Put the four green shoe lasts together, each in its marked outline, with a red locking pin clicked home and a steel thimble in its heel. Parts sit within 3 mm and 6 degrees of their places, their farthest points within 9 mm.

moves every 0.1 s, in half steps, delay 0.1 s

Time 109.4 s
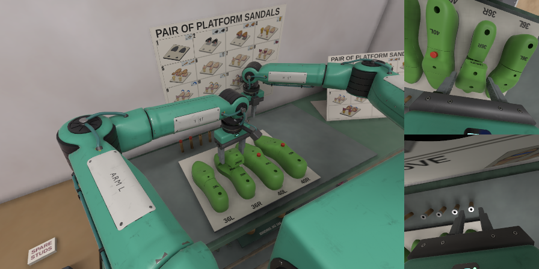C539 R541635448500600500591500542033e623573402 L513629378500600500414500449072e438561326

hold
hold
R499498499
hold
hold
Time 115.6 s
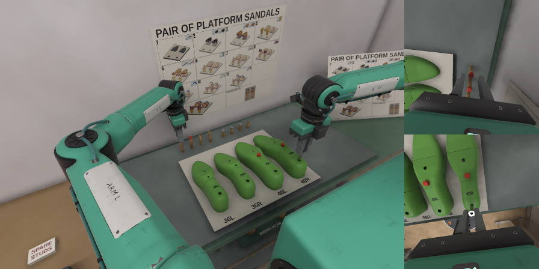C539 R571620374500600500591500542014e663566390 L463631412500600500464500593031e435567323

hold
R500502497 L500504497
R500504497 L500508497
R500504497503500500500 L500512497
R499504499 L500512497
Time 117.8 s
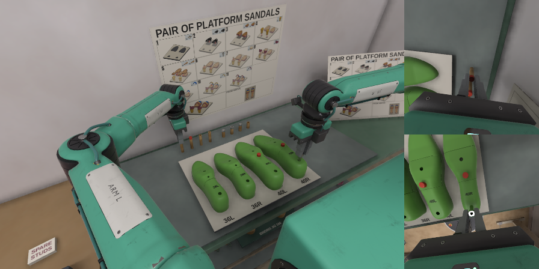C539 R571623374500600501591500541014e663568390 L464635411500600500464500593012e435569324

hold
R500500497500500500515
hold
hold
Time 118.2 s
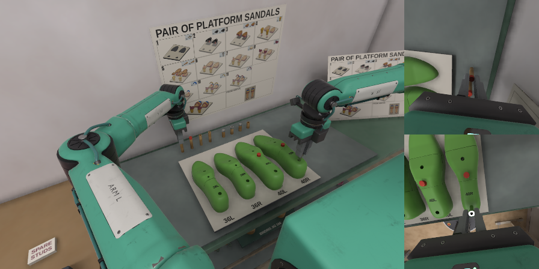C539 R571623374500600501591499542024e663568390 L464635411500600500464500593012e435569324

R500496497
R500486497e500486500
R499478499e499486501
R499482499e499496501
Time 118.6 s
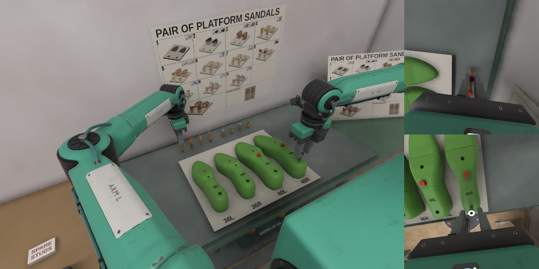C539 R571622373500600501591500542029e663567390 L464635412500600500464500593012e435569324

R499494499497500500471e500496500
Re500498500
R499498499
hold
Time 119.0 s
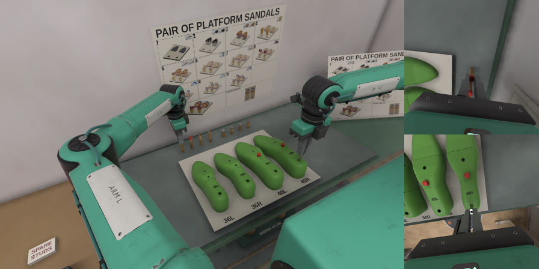C539 R571620374500600500591500542000e663565390 L464635411500600500464500593012e435570324

R500504494
R500508497
R500512497
R499516499
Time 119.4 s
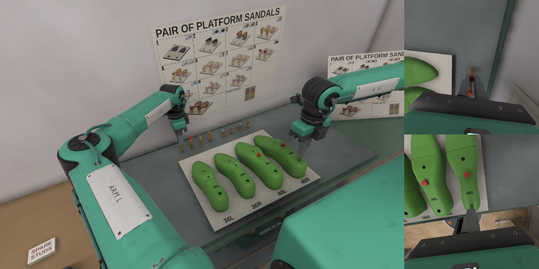C539 R571621373500600500591500542000e663566390 L464635411500600500464500593012e435570324

R500524497
R500528497
R500532497
R500534497
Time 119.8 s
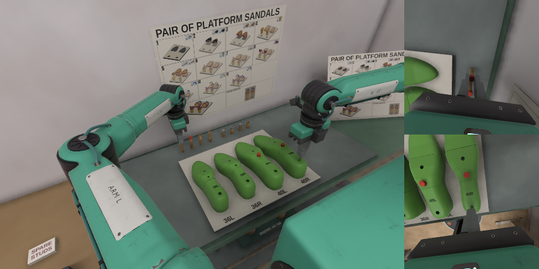C539 R571624374500600500591500542000e663567390 L464635411500600500464500593012e435570324

R500534497
R500534497
R500534497
R500528497
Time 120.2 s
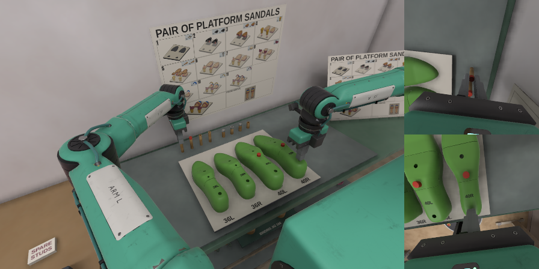C539 R571628374500600500591500541000e662570390 L464635411500600500464500593012e435570324

hold
hold
R500516497 L500486500
R500502497 L500470500
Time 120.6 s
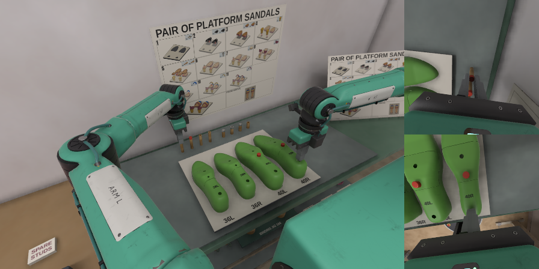C539 R571628374500600501591500541000e662570390 L464635411500600500464499593012e435570324

R500486500 L500442497
R494472506 L500422494
R485474522 L506416486
R472490543500500500533 L513426473
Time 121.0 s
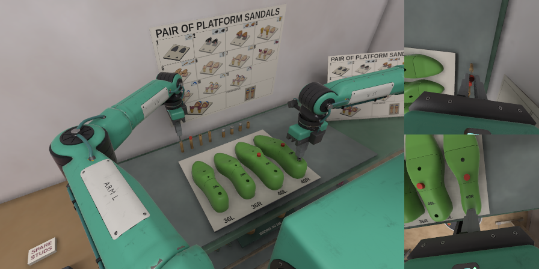C539 R570625375500600500591500542000e662569390 L464622411500600500464499593012e434565323

R457498571e463498519 L524450450
R447500592e450496523 L536474427
R439500599e441498525 L548488408
R439500602e440500524 L554496397
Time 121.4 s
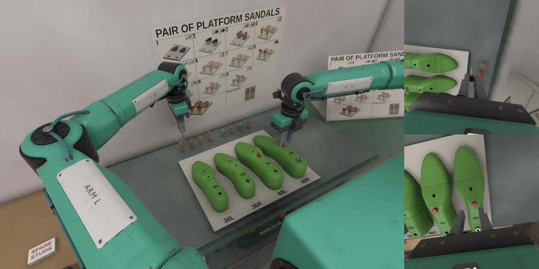C539 R560625392500600499591500542033e655568394 L470613399499600501464499593012e429558317

R441498603 L557500391
R441498603 L558502393
R439496602 L556498394
R439498602 L554500400e482496475
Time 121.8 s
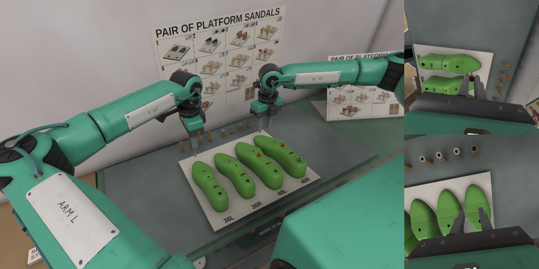C539 R547624415500600499591501542033e641568399 L483612376499600501464499593012e422557308

R441498603 L545500416e489492483
R444500598 L534502437
R454504579 L521502464
R467512559 L507504485
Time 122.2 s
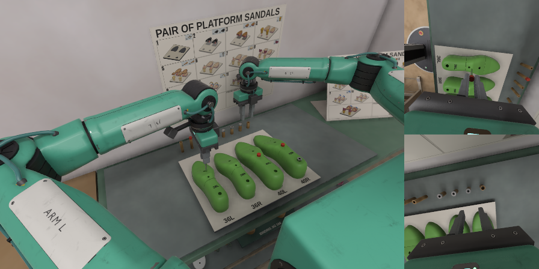C539 R535625436500600498591501542033e623569402 L491613360500600500464500593012e419555303

R482532533 L503512494
R493550513 L503518497
R499548501503500500500 L503512497
R501534499
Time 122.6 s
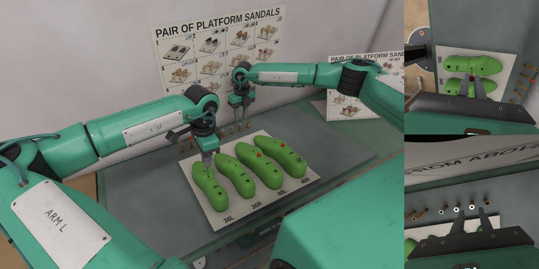C539 R531633443500600499591501542033e615572402 L492616359500600500464500593012e419556303

R500518497
hold
hold
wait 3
R504496499 L501498499
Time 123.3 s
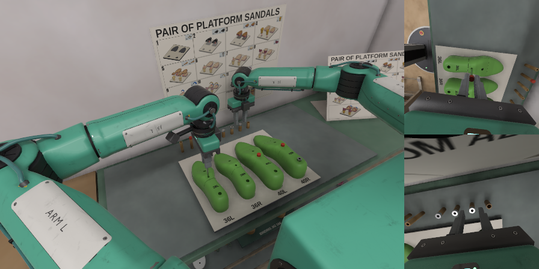C539 R531637443500600500591500542033e615575402 L492616359500600500464500593012e419557303

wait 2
L501498499
hold
R500500497 L501500499
R501504499 L501502499
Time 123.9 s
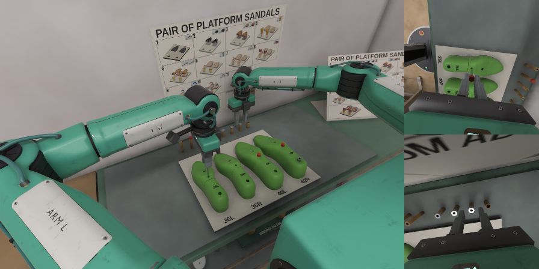C539 R531636443500600500591500542033e615574402 L492616359500600500464500593012e419557304

R501508499 L501504499499502499500
R501510499 L500510497
R499512499 L500514497
R500510497 L501518499
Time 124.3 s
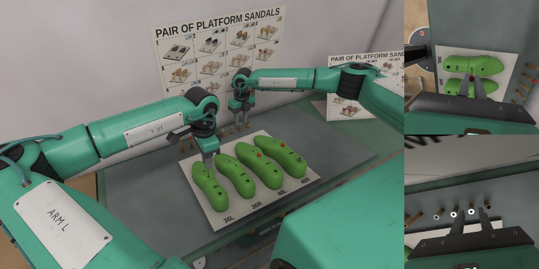C539 R531638443500600500591500542033e615575402 L492617359501600499464501593012e419558304

R501506499 L501522499
L500524497
L500522497
L500516500
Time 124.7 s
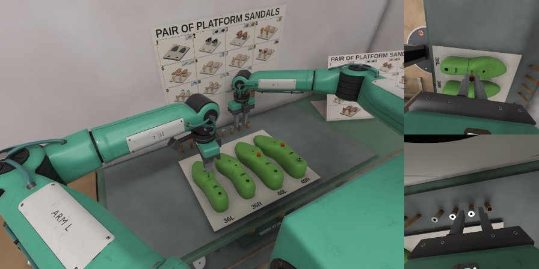C539 R531640443500600500591500541033e615576402 L492622359501600499464501593012e419560304

L501514499
L501510499
hold
hold
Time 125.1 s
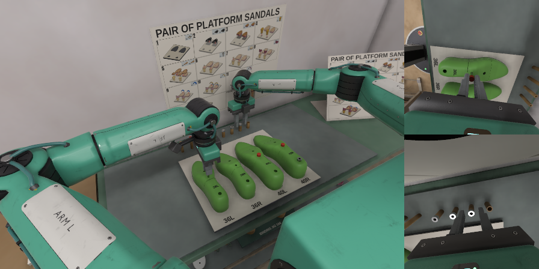C539 R531640443500600500591500542033e615576402 L492625359500600499464501593012e419562304

R500498497 L501502499500500500515
R500498497500500500467 L500500500
hold
L500496497
L502496496
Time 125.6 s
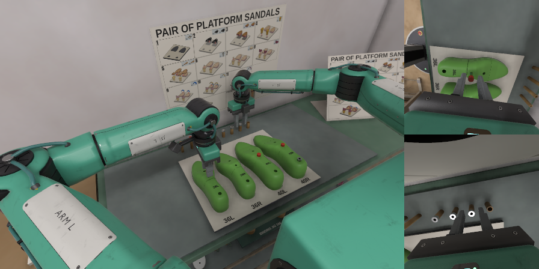C539 R531640443500600499591500542033e615576402 L492625360500600499464501593027e419562305

hold
hold
hold
hold
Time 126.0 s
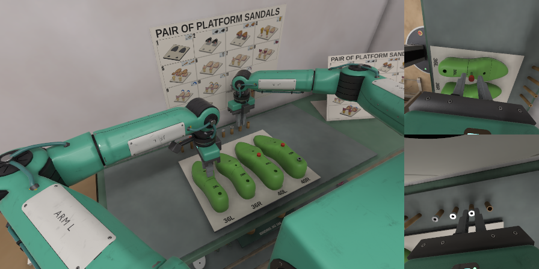C539 R531640443500600499591500542014e615576402 L492625359501600499464501593027e419562304

L501496499
L501488499
L500480497
L500484497
L501492499501500501473
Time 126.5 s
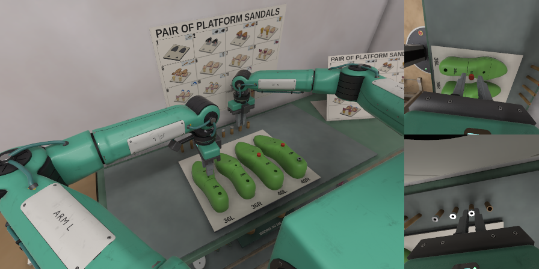C539 R531640443500600499591500541014e615576402 L492623359501600499464501593027e419561304

hold
L499500499
L499502499
L500502497
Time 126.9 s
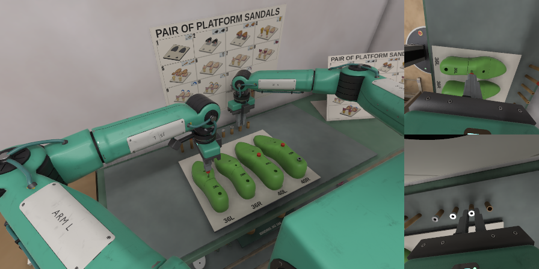C539 R531640443500600499591500542014e615576402 L492622360500600500464500593000e419560304

L501508499
L501516499
L501522499
L500530497e499514501
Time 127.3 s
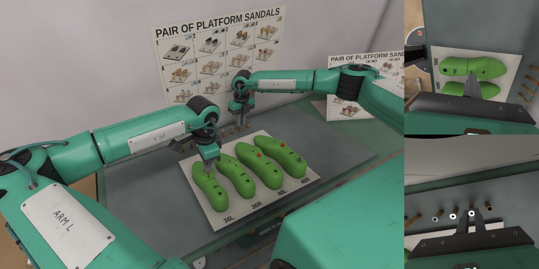C539 R531640443500600500591500542014e615576402 L492623360500600500464500593000e419561304

L500536497e499516501
L501536499e500516503
L501536499
L501534499
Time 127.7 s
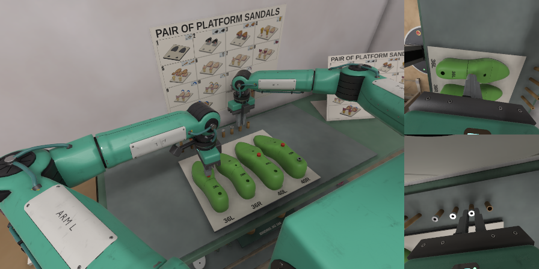C539 R531640443500600500591500541014e614576402 L492628359500600500464500593000e419563305

L501530499
R500500500500500500500
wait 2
R500500500
hold
R499502501
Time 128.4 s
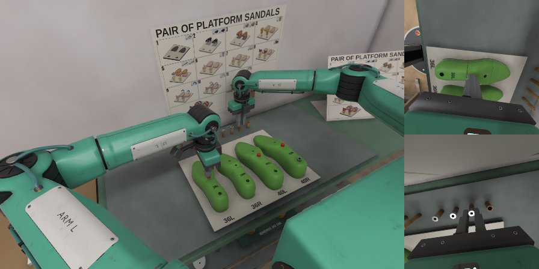C539 R531640443500600500591500541014e614576402 L492629359500600500464500593000e419563305

hold
hold
R500488500 L501516499
R500470500 L501500499
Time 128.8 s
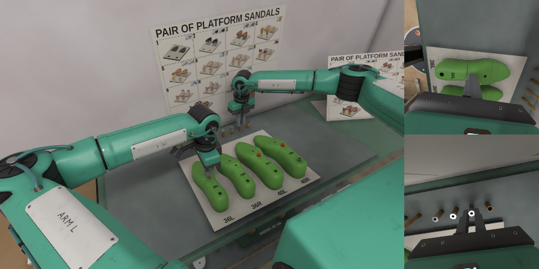C539 R531640443500600500591500541014e614576402 L492629359500600500464500593000e419563305

R501442499 L500486503501502499500
R503422489 L498474510503508500500
R509414463e518454499 L491478528503524500500
R514422440 L483490555500544500532
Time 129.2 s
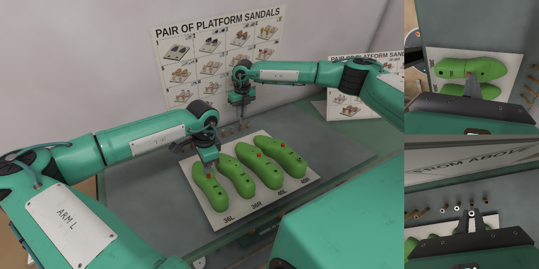C539 R531627442500600500591500541014e616571402 L492626362500600500469500595000e419562305

R519446413 L474498586500566500500
R523472393 L468500608500584500500
R524488383 L463500621500592500500
R527496378 L461498625501596501500
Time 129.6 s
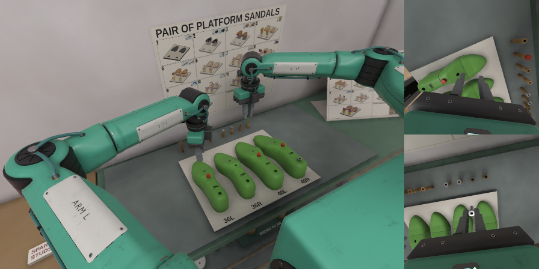C539 R536617422500600501591500542014e626564401 L485626382500600499522501598032e423563311

R529500376 L461498622503596500500
R526500376e526496495 L463498615503590500500
R524500378 L471500594503574500500e559502554
R524500378 L478500570501556501500e553502544
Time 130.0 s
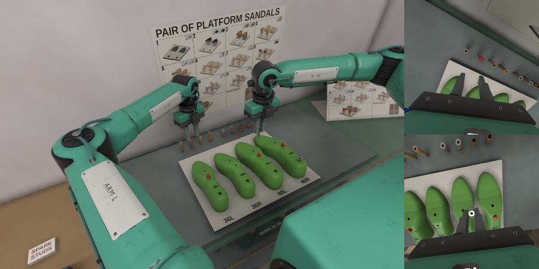C539 R541617396500600501591500542014e634564400 L477626408501600499579500561032e435566323

R524500378 L486504541503534503500
R524500380 L494516517503516500500
R520500401 L497524503
R512500425 L500528500
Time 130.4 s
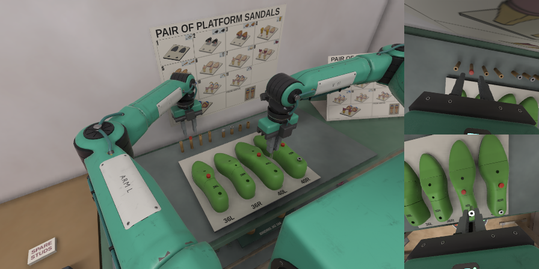C539 R547617371500600501591500542014e635562400 L474628416500600500591500542032e442567329

R507504455 L500518500
R503508480
R502514493 L500498497
R502520496
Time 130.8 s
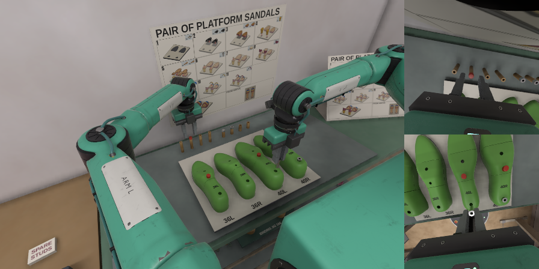C539 R549618363500600500591500542014e633563400 L474631417500600500591500543032e442569329

R500514497
hold
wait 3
R499498496
hold
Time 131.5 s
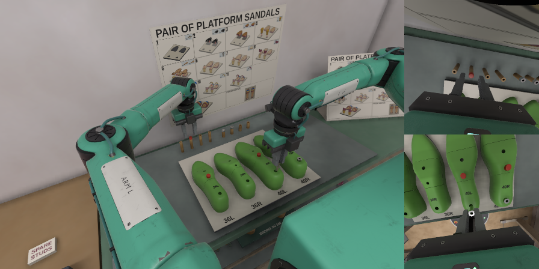C539 R549621363500600500591500542014e633565400 L474631416500600500590500543032e442569329

hold
hold
R497502497504500502500 L500504497
R497504497508500503500 L500508497
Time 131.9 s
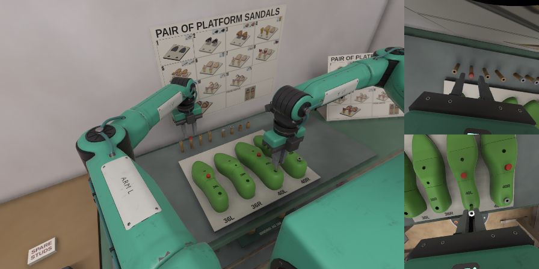C539 R548621363500600501591500542014e633565400 L474631416500600500590500543032e442569329

R497504497 L500512497
R499504499504500502500 L500512497
R500506497 L500510497
R500506497500500500500 L500506497
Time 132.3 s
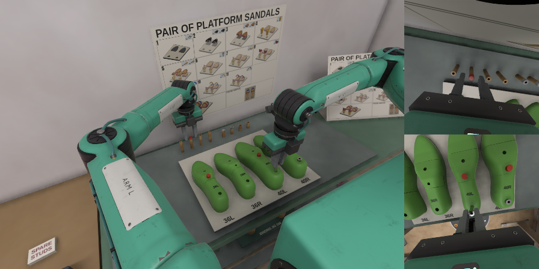C539 R548622363499600505591499541014e632565400 L474634416500600500590500543032e442571329

R500506497
hold
R500508497
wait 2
R501506499500528500500e497500500 L500498500500500500468
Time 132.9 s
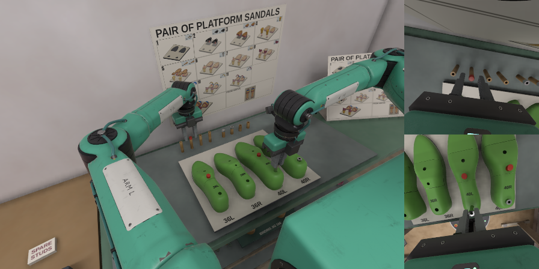C539 R548622363499600505591499541014e632565400 L474635416500600500590500543032e442571329

R503506500500554500500
R503506500499564499500 L500498497
R503506500499558499500
R503506500500512500500
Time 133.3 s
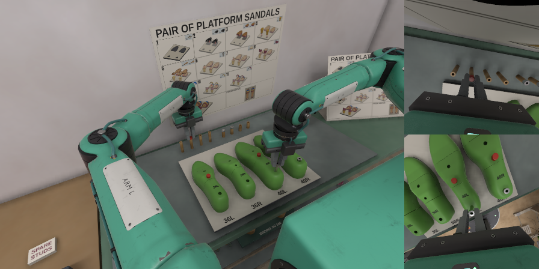C539 R548623363500600505600499505014e632565401 L474635416500600500590500543012e442571329

R501506499500462500500e504500499
R500506497500440500500
R500504497500438500500
R500504497500460500500
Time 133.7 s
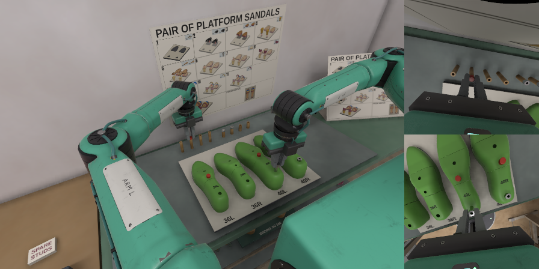C539 R548623363499600505595499531014e632565400 L474635416500600500590500543012e442571329

hold
hold
R500502497500500500515
R500500497
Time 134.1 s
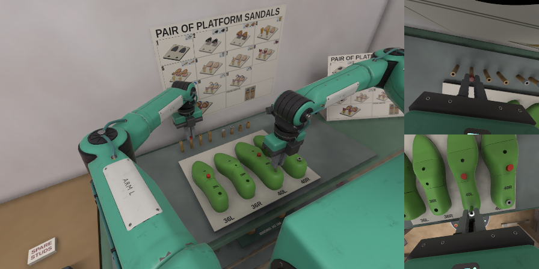C539 R548623363498600505591500542014e633565400 L474635416500600500590500543012e442571329

hold
R500496497
R501488499
R501480499
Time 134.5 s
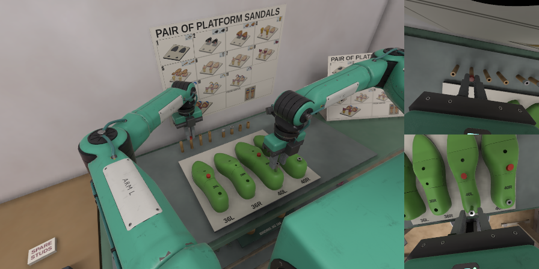C539 R548623363498600504591500542029e633565400 L474635416500600500590500543012e442571329

R500484497496500498500
R497492497492500497471
R499498499493500498500
hold
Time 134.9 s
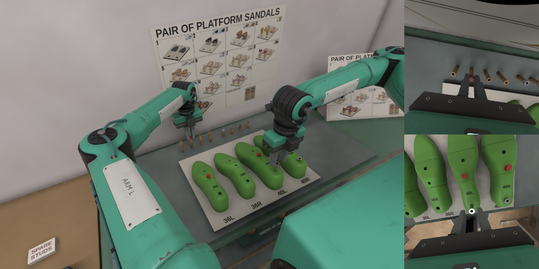C539 R548620363500600501591500542029e633564400 L474635416500600500590500543012e442571329

R501502499
R500504497
R500508497
R500512497
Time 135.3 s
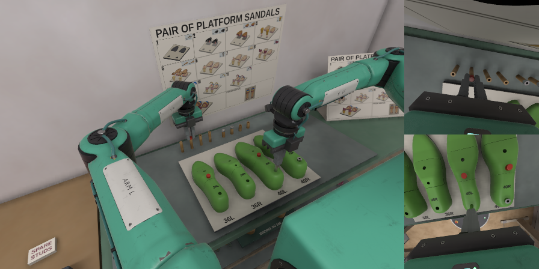C539 R548621363500600500591500542000e633565400 L474635416500600500590500543012e442571329

R500516497
R500524497
R501530499
R501536499
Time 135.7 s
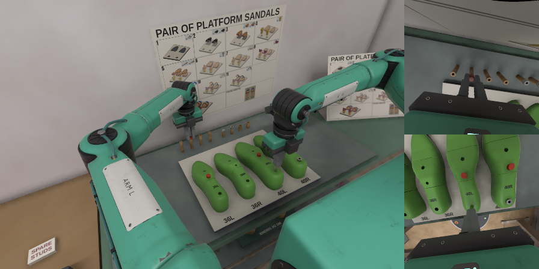C539 R548623363499600500591500542000e633566400 L474635416500600501590500543012e442571329

R501538499
R501538499
R501540499
R500538497e494518500
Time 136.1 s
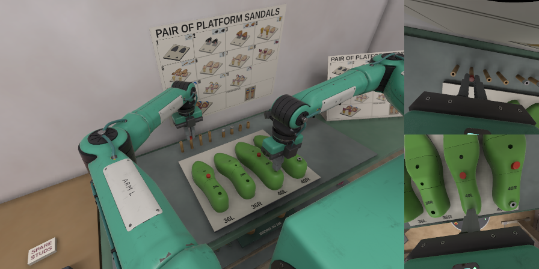C539 R548628363499600500591500542000e633569400 L474635416500600501590500543012e442571329

R500528497e494510500
hold
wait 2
R500516497
R501502499 L501496499
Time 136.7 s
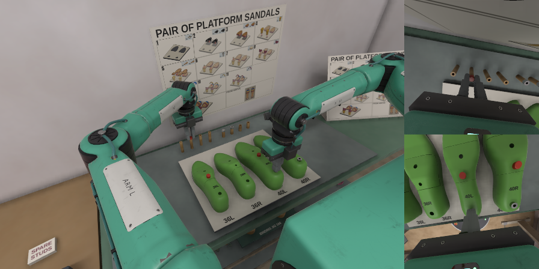C539 R548628363499600501591500542000e633569400 L474635416500600501590500543012e442571329

R500486500 L500484497
R496474507 L500468497
R489476527 L500442497501500501500
R483490549500500500533 L502424496
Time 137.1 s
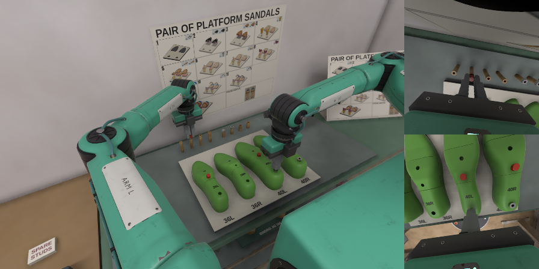C539 R548626364500600500591500542000e633567400 L474632416500600500590500543012e442570329

R473498576 L509420489
R464500598 L519428476
R460500607e480496502 L539450454
R460500609 L558474434e481482483
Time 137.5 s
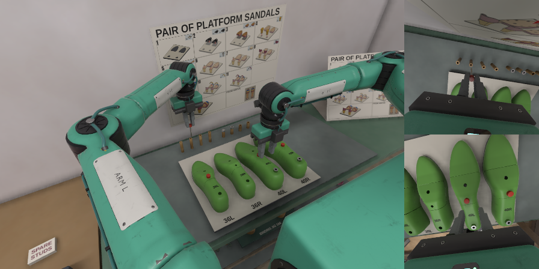C539 R542625380500600499591501541033e633568400 L476616414500600501590500543012e441561328

R459496611503500500500 L571490418
R459496611 L579494411
R459500611 L586502407
R460500612 L584500409
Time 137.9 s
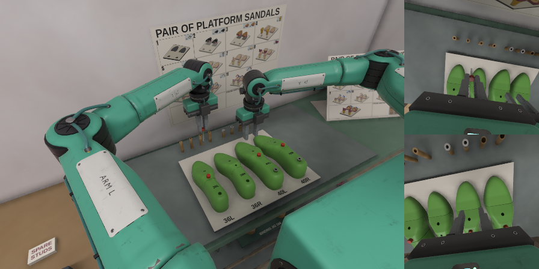C539 R533625405500600499591500541033e626566401 L491612398499600501590500543012e436558323

R460500609 L582500409
R461498604 L579500411
R467502584 L567500425e511494509
R476512562 L552500445e511494509
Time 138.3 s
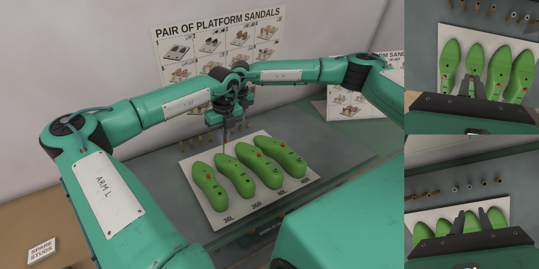C539 R525625429500600499591501541033e614568402 L509613379499600501590500543012e435557323

R486534535 L531500468
R493550513 L513504485
R497548503 L504512493
R499534499 L503518497
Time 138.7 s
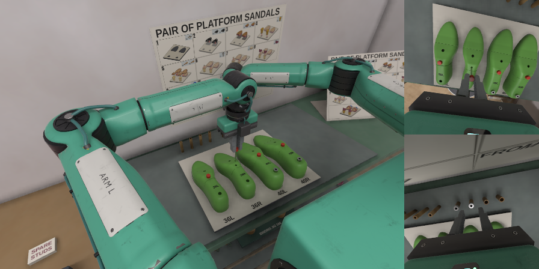C539 R521632438500600499591501541033e607571402 L516613371500600500590500543012e437556324

R499516496 L501512499
hold
R500498497
hold
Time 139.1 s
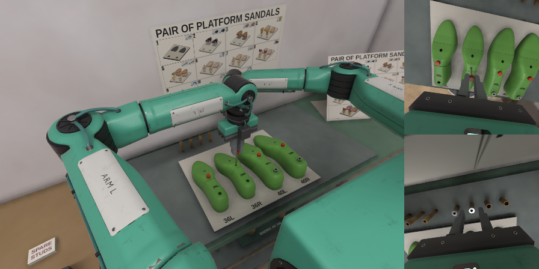C539 R521637438499600500591501541033e607574402 L516616371500600500590500543012e437557324

L499500499
R500502497 L499502499497500497500
R500508497 L499504499496500496500
R499512499 L499508499
R499510499 L500514497
